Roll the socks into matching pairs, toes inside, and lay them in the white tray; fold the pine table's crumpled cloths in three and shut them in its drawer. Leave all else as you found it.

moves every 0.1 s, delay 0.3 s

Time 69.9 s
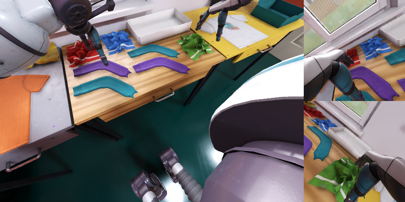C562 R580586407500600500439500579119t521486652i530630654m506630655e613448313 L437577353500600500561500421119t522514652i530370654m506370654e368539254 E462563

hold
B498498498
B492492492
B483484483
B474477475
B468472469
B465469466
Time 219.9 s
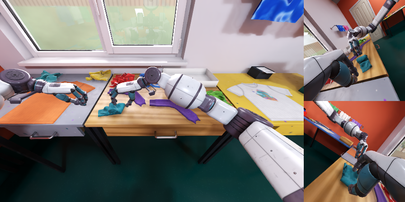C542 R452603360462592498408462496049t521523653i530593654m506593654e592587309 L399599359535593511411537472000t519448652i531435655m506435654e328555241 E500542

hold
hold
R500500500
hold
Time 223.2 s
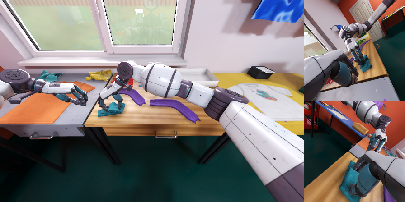C542 R439608357497600499401497484050t521523653i530593654m506593654e569571323 L399599359535593511411537472000t519448652i531435655m506435654e328554241 E500542

R503501500t500503500i500496500m500495500
R502501500t500503500i500496500m500495500
R503501501500500501500i500496500m500495500
Rt500503500i500496500m500495500
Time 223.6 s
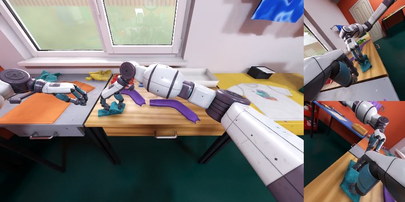C542 R441608357495600499401495484038t521528653i530587654m506586654e572572322 L399599359535593511411537472000t519448652i531435655m506435654e328554241 E500542

R502500500t500503500i500496500m500495500
R501500500t500503501i500496501m500495500
Rt500503501i500496501m500495500
R501501501500500501500t500504500i500495500m500495500
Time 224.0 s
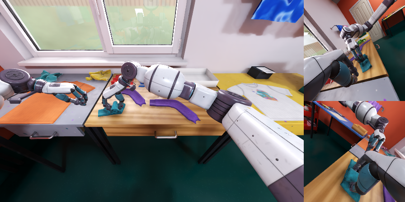C542 R442608358494600499402494484029t521532653i530583654m506580655e573572322 L399599359535593511411537472000t519448652i531435655m506435654e328554241 E500542

Rt500506500i500493500m500495500
R501501500t500506500i500493500m500494500
Rt500506500i500493500m500494500
Rt500506499i500492499m500494499
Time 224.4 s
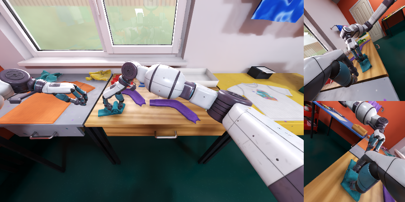C542 R442608358493600499402493484020t521535653i530577655m506574655e573573321 L399599359535593511411537472000t519448652i531435655m506435654e328554241 E500542

Rt500507499i500492499m500494499
Rt500507499i500492499m500494499
Rt500502499i500492499m500494499
Rt500504499i500496499m500498499
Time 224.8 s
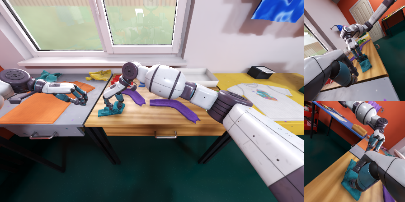C542 R442608358493600499402493484009t521540654i530570655m506568655e573573321 L399599359535593511411537472000t519448652i531435655m506435654e328554241 E500542

Rt501512497i499492497m500496498
Rt502520495i499489495m501494497
Rt502524493i499486494m501493496
hold
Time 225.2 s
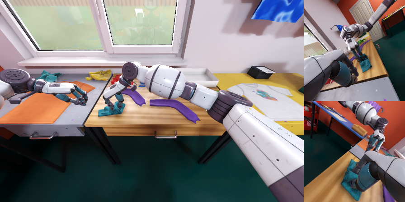C542 R442608358493600499402493484008t521538654i530566656m506565655e573573321 L399599359535593511411537472000t519448652i531435655m506435654e328554241 E500542

hold
hold
hold
hold
hold
Li500501500
hold
hold
hold
hold
hold
hold
hold
hold
hold
Li499502499
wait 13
R500499500
R501496500
R502494501 Li500501500
R503492501
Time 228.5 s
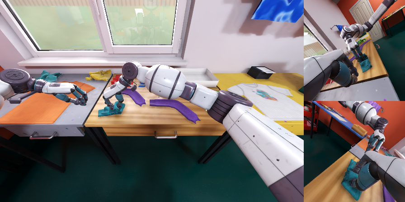C542 R442608358493600499402493484005t521541654i530566655m506566655e573573321 L399599359535593511411537472000t519448652i530435655m506435654e328554241 E500542

R504493501
R504496500 Li500502499
R506499500e505496500
R507499501
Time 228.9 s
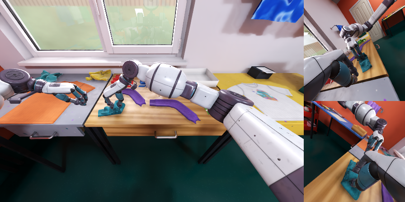C542 R443605358493600499402493484005t521541654i530566655m506566655e574572322 L399599359535593511411537472000t519448652i530435655m506435654e328554241 E500542

R508498502
R509499501
R510500502
R511500502500499500500
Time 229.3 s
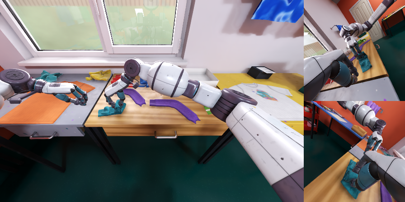C542 R445605358493600499402493484005t521541654i530566655m506566655e576571321 L399599359535593511411537472000t519448652i530435655m506435654e328555241 E500542

R511500502
R510500502
R508500501
R507500501
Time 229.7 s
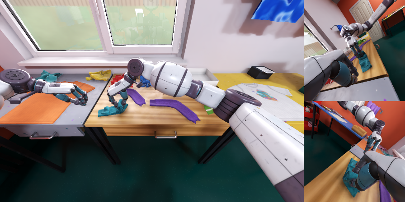C542 R450605359493600499402493483005t521541654i530566655m506566655e580571320 L399599359535593511411537472000t519448652i530435655m506435654e328555241 E500542

hold
hold
hold
hold
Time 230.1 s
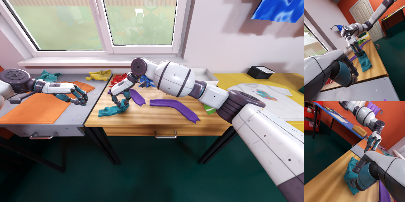C542 R453605360493600499402493483005t521541654i530566655m506566655e582571319 L399599359535593511411537472000t519448652i530435655m506435654e328555241 E500542

hold
R498498500500499497500
R496495499501499494500
R493492498502499491500
R491490498502499489500
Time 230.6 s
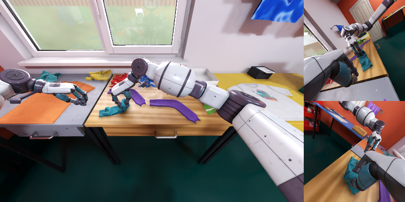C542 R453604360494600499402494482005t521541654i530566655m506566655e581571320 L399599359535593511411537472000t519448652i530435655m506435654e328555241 E500542

R489489497502499487500e474469513
R488489497503499485500
R485489497504499484500
R483490496504499484500
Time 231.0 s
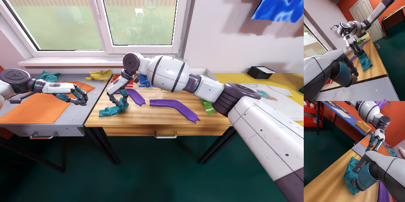C542 R451601359510600501402510481005t521541654i530566655m506565655e573561324 L399599359535593511411537472000t519448652i530435655m506435654e328555241 E500542

R483493496503499485500
R483495495503499486500
R483498495503499486500
R483500495503499487500
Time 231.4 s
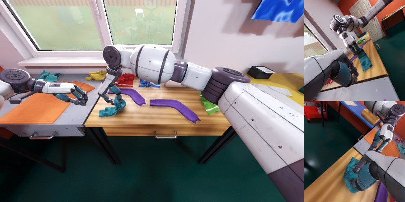C542 R445597358532595506407532481005t521540654i530566655m506565654e558549329 L399599359535593511411537472000t519448652i530435655m506435654e328555241 E500542

R482502496503499487500
R482504496503499488500
R483504495503499491500
R485505495502499494500e475493497
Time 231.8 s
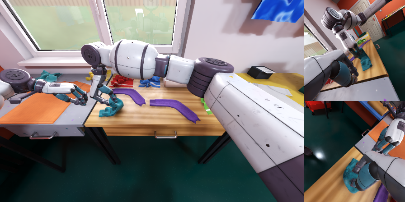C542 R440596356547588510415548481005t521540654i530566655m506565654e546544329 L399599359535593511411537472000t519448652i530435655m506435654e328555241 E500542

R487506496501498498500e481496498
R488507498
R490508498500499502500
R491509498
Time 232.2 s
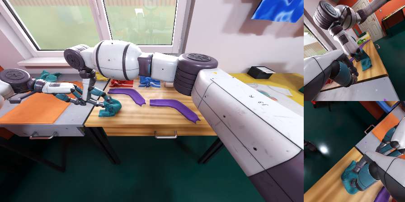C542 R433598355558581513422559481004t521540654i530566655m506565654e530539328 L399599359535593511411537472000t519448652i530435655m506435654e328554241 E500542

R494508498499499502500
R496506498499499502500
R498503499
hold
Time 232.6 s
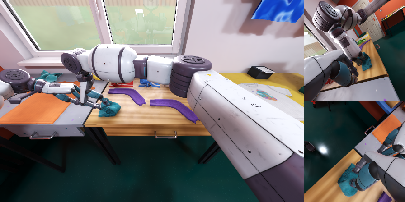C542 R429601354556582513420557480004t521540654i530566655m506565654e527542327 L399599359535593511411537472000t519448652i530435655m506435654e328554241 E500542

hold
R500500500
hold
L497500501
R501499500501500499500 L493500501500501500500
R501498501501500497500 L488499501500502500500
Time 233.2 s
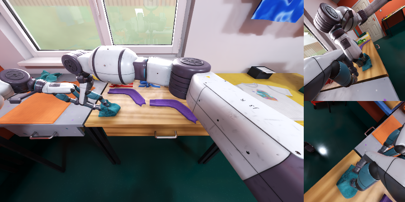C542 R429602354555583513420556479004t521540654i530566655m506565654e528543327 L399599359535593511411537472000t519448652i530435655m506435654e328554241 E500542

R502498501501500496500 L484499502500502500500
R504499501501500494500 L481499503500502500500
R506500501502500493500 L480499503500502500500
R508502502502500491500 L479498503500502500500
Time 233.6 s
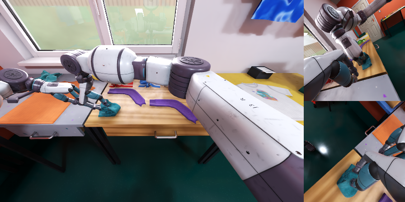C542 R429602354557581514422559480004t521540654i530566655m506565654e526542327 L395598359536593510411537474000t519448652i530435655m506435654e329555242 E500542

R510503502503500489500 L479498502500502500500
R509504502503500489500 L479498502500503500500
R507505501503500490500 L479498502
R504506501502500492500 L481497502500502500500
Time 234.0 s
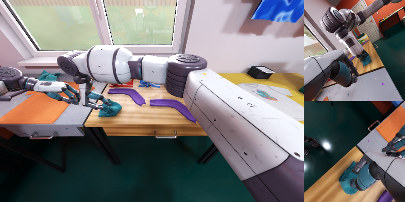C542 R433602355567573516430569482004t521540654i530566655m506565654e522539326 L386598361536593509410537477000t519448652i530435655m506435654e329556243 E500542

R502507500501500494500 L484498501500503501500
R500507500501500496500 L487499501
R500506500501500497500 L490499501499502500500
R500503500 L495499500499501500500
